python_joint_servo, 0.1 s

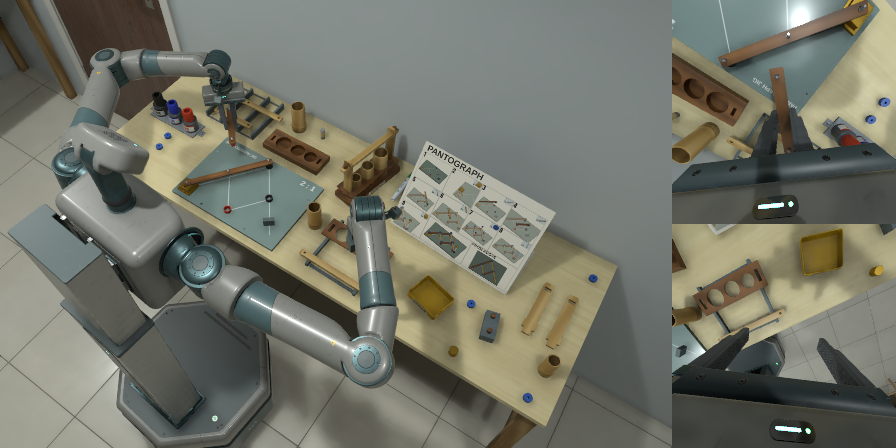R joints 99 87 -82 129 -79 103 -107, 389 -463 204, 0 0 -100, -50 -87 0, 128. L joints 85 45 -81 107 87 -96 109, 591 242 120, 1 1 -100, -74 67 0, 21. Torso joints 634. Base. Camera -244 -871 1534, 44 34 -83, 62 -78 0
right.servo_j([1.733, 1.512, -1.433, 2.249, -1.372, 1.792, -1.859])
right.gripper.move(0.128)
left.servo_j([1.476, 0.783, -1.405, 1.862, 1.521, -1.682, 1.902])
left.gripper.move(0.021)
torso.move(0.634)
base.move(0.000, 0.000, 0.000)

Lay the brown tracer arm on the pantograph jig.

left.servo_j([1.475, 0.714, -1.404, 2.046, 1.547, -1.698, 1.702])
left.gripper.move(0.000)
